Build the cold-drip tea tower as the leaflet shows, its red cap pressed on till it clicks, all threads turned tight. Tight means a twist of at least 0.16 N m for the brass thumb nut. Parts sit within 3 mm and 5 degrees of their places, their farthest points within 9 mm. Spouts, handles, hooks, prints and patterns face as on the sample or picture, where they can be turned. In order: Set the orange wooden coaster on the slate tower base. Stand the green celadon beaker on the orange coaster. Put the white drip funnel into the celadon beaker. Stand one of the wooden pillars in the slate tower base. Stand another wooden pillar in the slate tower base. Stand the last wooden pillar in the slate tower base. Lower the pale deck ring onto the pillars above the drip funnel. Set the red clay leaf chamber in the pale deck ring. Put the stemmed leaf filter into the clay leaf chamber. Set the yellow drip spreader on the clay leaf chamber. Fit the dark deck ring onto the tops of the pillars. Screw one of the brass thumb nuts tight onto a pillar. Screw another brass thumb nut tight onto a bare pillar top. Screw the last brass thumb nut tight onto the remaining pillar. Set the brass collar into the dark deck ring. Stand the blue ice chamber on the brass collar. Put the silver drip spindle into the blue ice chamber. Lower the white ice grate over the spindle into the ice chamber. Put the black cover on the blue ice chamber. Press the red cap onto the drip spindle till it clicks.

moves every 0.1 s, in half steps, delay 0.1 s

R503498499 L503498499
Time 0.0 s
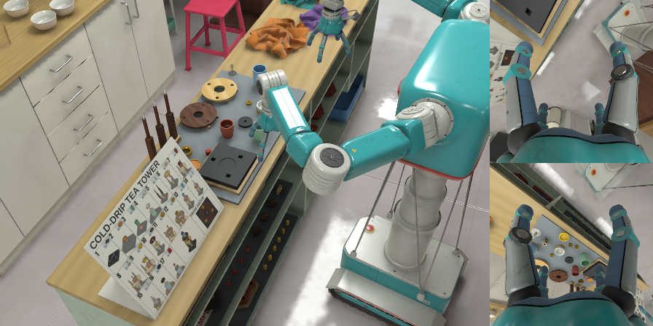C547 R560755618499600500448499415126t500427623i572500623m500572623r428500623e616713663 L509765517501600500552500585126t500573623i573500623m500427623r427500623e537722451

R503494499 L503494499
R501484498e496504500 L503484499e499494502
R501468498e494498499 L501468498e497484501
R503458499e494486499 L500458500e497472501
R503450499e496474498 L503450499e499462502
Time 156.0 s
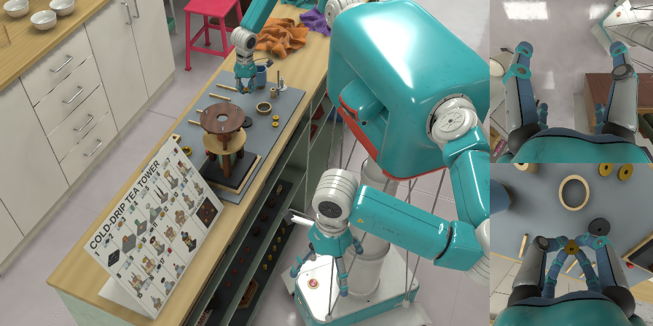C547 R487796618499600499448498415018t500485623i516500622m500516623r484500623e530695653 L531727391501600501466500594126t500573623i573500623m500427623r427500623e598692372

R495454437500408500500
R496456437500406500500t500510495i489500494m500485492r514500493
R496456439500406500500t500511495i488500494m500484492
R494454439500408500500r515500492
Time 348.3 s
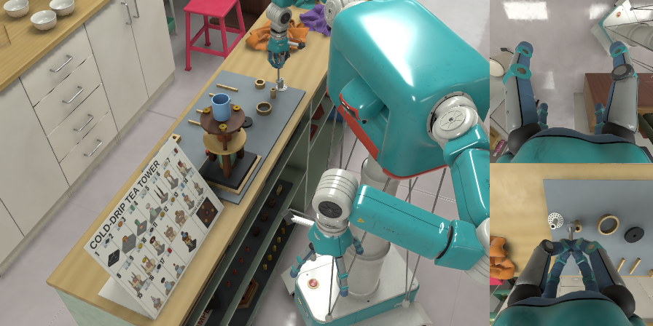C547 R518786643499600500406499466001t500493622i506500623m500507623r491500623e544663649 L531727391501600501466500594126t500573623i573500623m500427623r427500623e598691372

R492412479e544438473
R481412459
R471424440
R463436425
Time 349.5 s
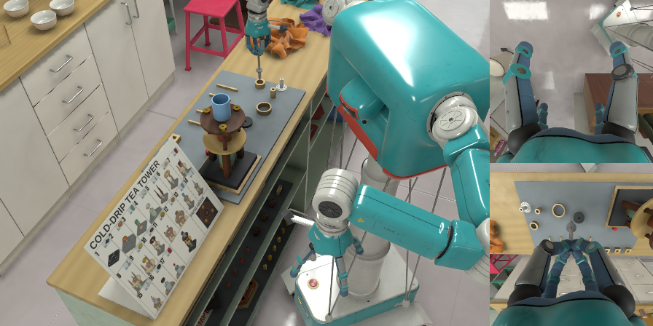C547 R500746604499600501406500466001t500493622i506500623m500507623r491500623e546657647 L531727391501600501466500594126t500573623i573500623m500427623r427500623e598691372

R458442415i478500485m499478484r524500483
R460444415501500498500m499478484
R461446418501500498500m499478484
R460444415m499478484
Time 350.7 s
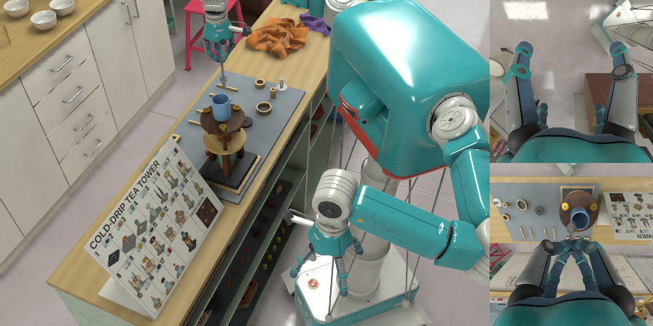C547 R472712549501600501406501466001t500493622i507500623m500508622r492500623e492677614 L531727391501600501466500594126t500573623i573500623m500427623r427500623e598691372

R498524495t499515490m498478484e497506497
Rt499515490m498478484
Rt499515490m498478484
Rt499515490m498478484
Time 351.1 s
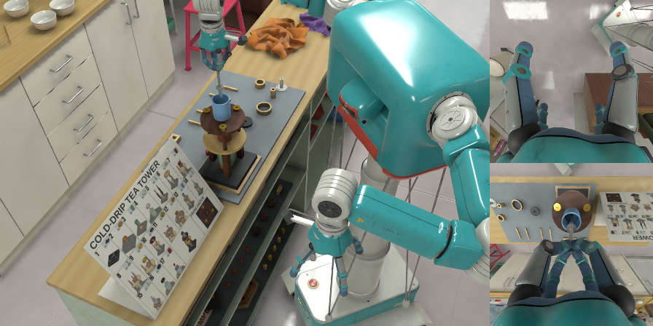C547 R471716547501600501406501466001t500493622i507500623m500508622r492500623e492678614 L531727392501600501466500594126t500573623i573500623m500427623r427500623e598691372

Rt499515490m498478484
Rt499515490m498478484
Rt499515490m498478484
Rt499515490m498478484
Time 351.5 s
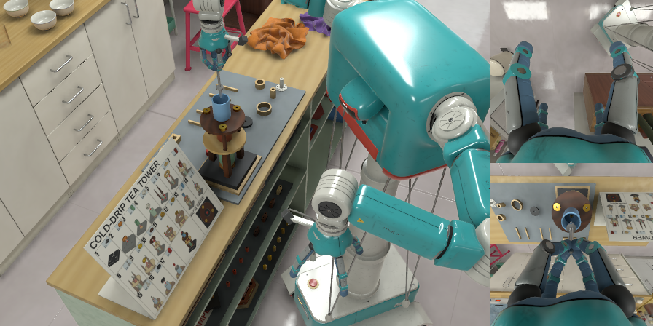C547 R471716547501600501406501466001t500493622i507500623m500508622r492500623e492678614 L531727391501600501466500594126t500573623i573500623m500427623r427500623e598691372

Rt499515490m498478484
Rt499515490m498478484
R502500501t499515490m498478484
R500512504498498504500t499515490i479500485m498478484
R499526508497496503500t499515490m497478484
R499540508t499515490m497478484
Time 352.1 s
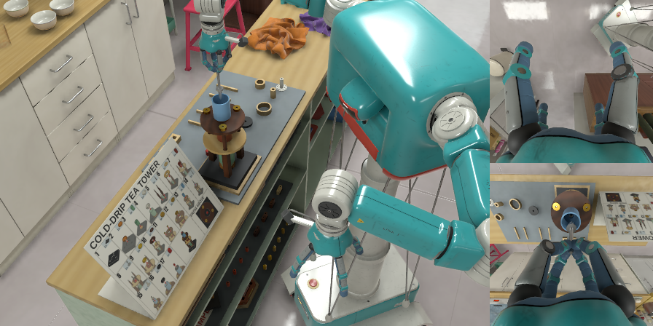C547 R471719548499600500406499465001t500493622i507500623m500508622r492500623e492679615 L531727391501600501466500594126t500573623i573500623m500427623r427500623e598691372

R500552504t499515490m497478484
R502554501499500502500t499515490m497478484
R503546499t499515490m497478484
R504536500t499515490m497478484
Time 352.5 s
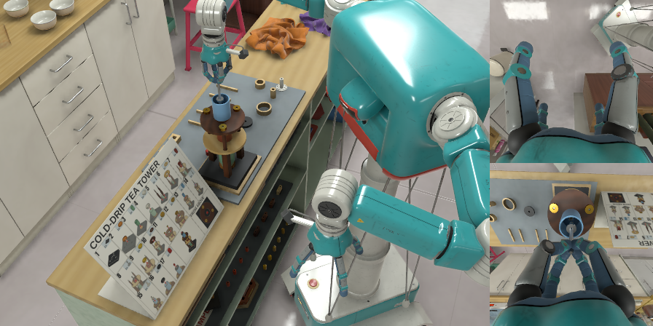C547 R471729548499600499407499464001t500493622i507500623m500508622r492500623e492683617 L531727391501600501466500594126t500573623i573500623m500427623r427500623e598691372

R502530501t499515490m497478484
R502534501t499515490m497478484
R502540501t499515490m497478484
R502536501t499515490m497478484
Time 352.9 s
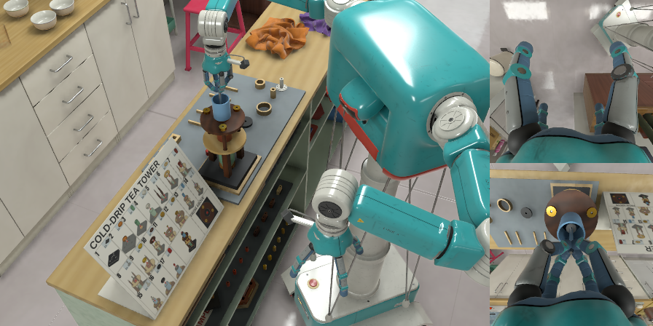C547 R471738548499600499407499464001t500493622i507500623m500508622r492500623e492687617 L531727391501600501466500594126t500573623i573500623m500427623r427500623e598691372

R502526501t499515490m497478484
R502512501t499515490m497478484
R502502501t499515490m497478484
Rt499515490m497478484
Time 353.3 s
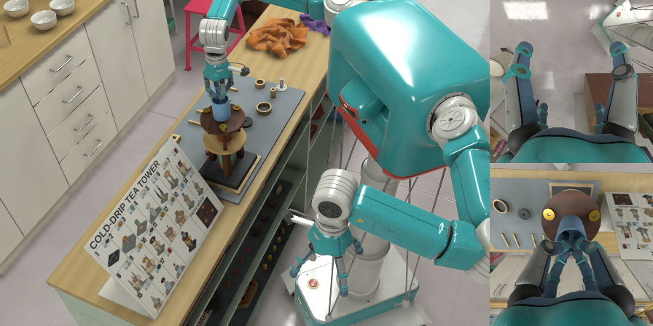C547 R471743548499600499407498464002t500493622i507500623m500508623r492500623e492690618 L531727391501600501466500594126t500573623i573500623m500427623r427500623e598691372

R502498501t499515490m497478484
Rt499515490m497478484
Rt499515490m497478484
Rt499511493i484500490m498483489r519500488
Rt500504498i494500497m499494497r507500497
Rt500499500i501500500m500501500r499500500
Rt500498500i502500500m500502500r498500500
R502498501t500497500i503500500m500503500r497500500
Rt500496499i504500499m500504499r496500499
Rt500489500i512500500m500510500r490500500
Rt500491500i510500500m500509500r491500500
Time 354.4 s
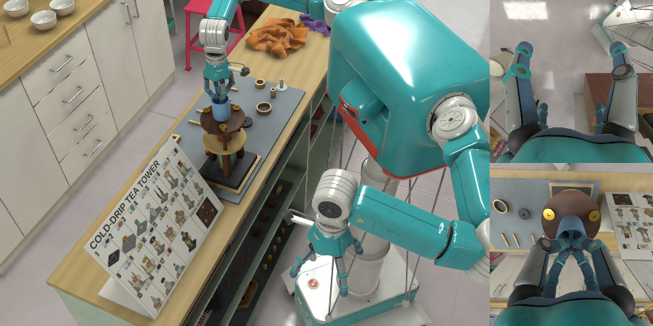C547 R471743548499600499407498464010t500488622i511500623m500512622r488500623e492690618 L531727391501600501466500594126t500573623i573500623m500427623r427500623e598691372

Rt500493501
Rr497500500
R502494501
R500474500
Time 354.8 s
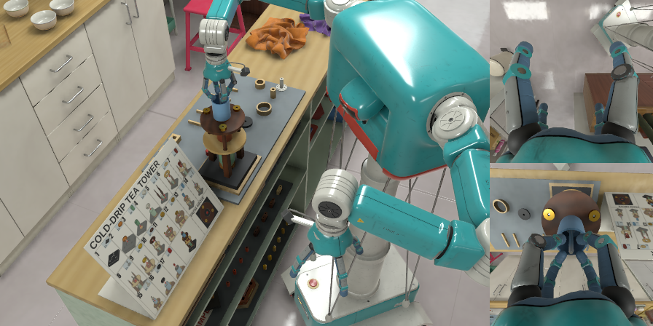C547 R471743548499600499407498464027t500480623i520500623m500520623r480500623e492690618 L531727391501600501466500594126t500573623i573500623m500427623r427500623e598691372

R499454502
R503446508
R508454517e512470514
R518488538e523482534
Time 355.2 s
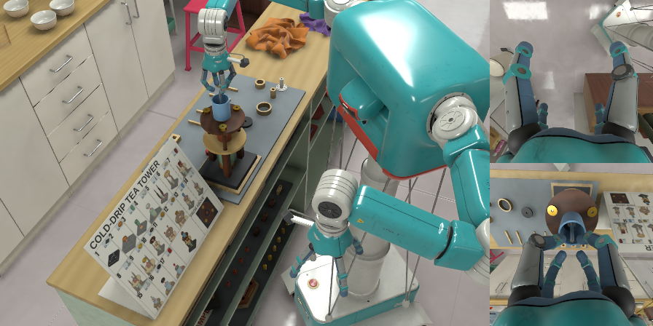C547 R471734549499600499407498464027t500480623i520500623m500520623r480500623e492687618 L531727391501600501466500594126t500573623i573500623m500427623r427500623e598691372

R529526560
R536548574
R538554579
R540556580
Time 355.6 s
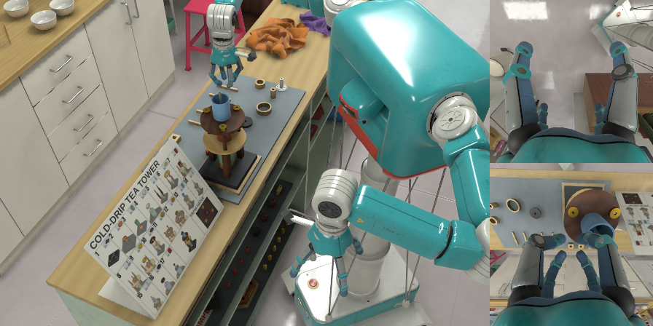C547 R478742564499600499407498464027t500480623i520500623m500520623r480500623e503685632 L531727392501600501466500594126t500573623i573500623m500427623r427500623e598691372

R540554580
R540554580502500501500
R539556582
R539554582
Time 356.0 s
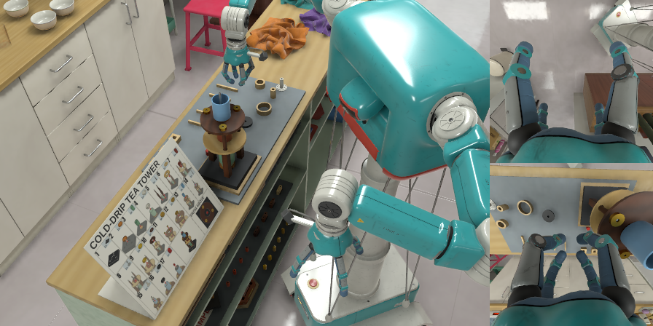C547 R485753579498600500407498464027t500480623i520500623m500520623r480500623e513684642 L531727391501600501466500594126t500573623i573500623m500427623r427500623e598691372

R539554582
R538554579
R540556580
R540554580
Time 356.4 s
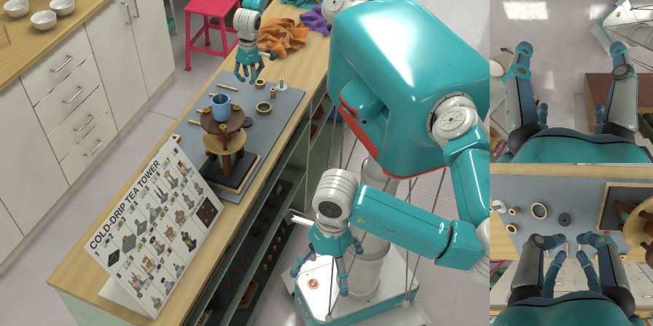C547 R493765596498600500407498464027t500480623i520500623m500520623r480500623e527679650 L531727391501600501466500594126t500573623i573500623m500427623r427500623e598691372

R539554582
R539554582
R539556582500502500500
R540556580
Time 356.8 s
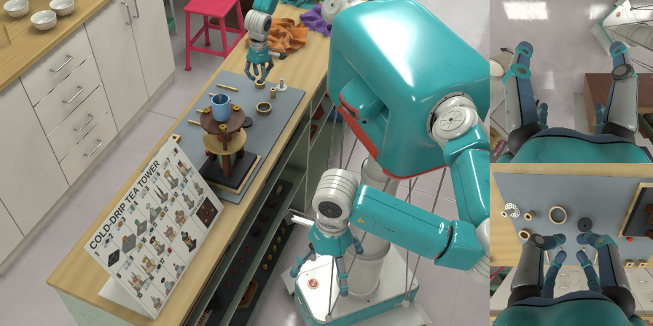C547 R501777613498600499407498465027t500480623i520500623m500520623r480500623e536674652 L531727391501600501466500594126t500573623i573500623m500427623r427500623e598691372

R540554580
R540554580
R539554582
R538554579
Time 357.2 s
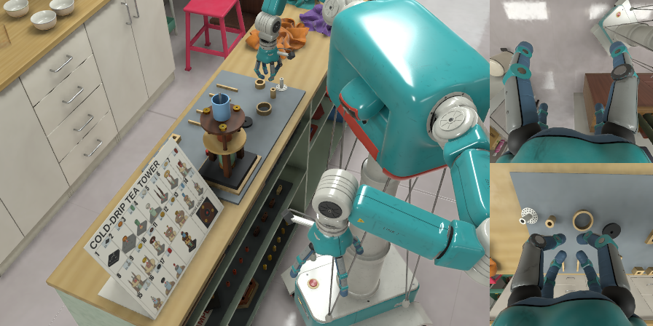C547 R509790630498600499406498465027t500480623i520500623m500520623r480500623e539673653 L531727391501600501466500594126t500573623i573500623m500427623r427500623e598691372

R538554579
R540554578
R537552575
R530540563502500501500
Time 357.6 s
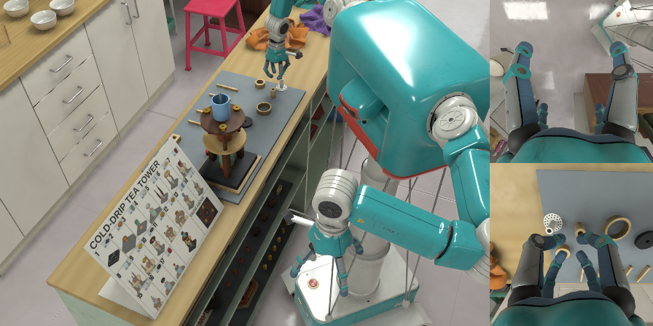C547 R517802647498600499406498465027t500480623i520500623m500520623r480500623e538678654 L531727391501600501466500594126t500573623i573500623m500427623r427500623e598691372

R520528545
R509514524
hold
hold
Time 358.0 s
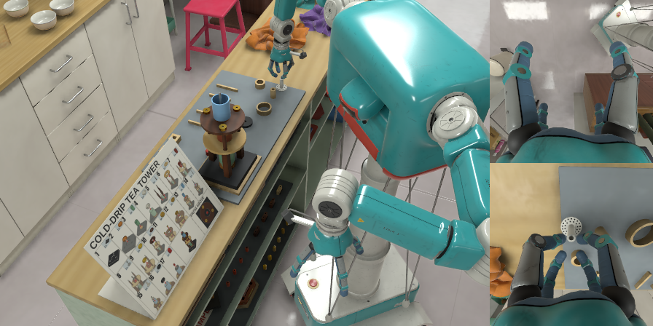C547 R521808655497600500406498465027t500480623i520500623m500520623r480500623e536683655 L531727391501600501466500594126t500573623i573500623m500427623r427500623e598691372

hold
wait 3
R503510497499502497500
R506524496
R505528498499502497500
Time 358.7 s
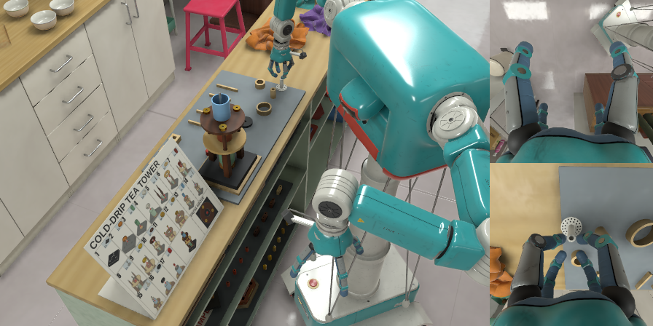C547 R521808655498600500406498466027t500480623i520500623m500520623r480500623e536684655 L531727391501600501466500594126t500573623i573500623m500427623r427500623e598691372

R503524499
R502514501
hold
hold
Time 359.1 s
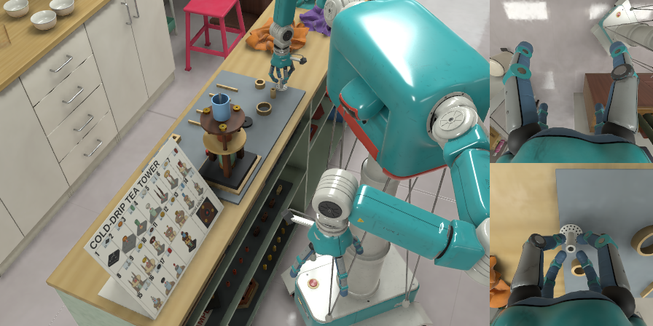C547 R521814654499600499406499467027t500480623i520500623m500520623r480500623e535689655 L531727391501600501466500594126t500573623i573500623m500427623r427500623e598691372

hold
Rt500505500i495500500m500496500r504500500
R500498500
Rt500505500i495500500m500496500r504500500
Rt500505500i495500500m500496500r505500500
